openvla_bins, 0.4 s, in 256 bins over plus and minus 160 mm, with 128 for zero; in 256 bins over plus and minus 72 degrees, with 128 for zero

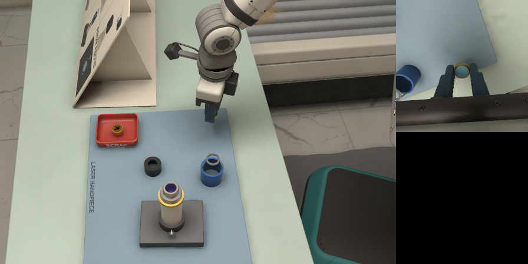R 29 -44 1046, -3 61 80, 25 -77 59, 23. Camera 880, 3 -61 -79

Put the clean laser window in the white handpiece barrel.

110 152 64 128 128 128 1
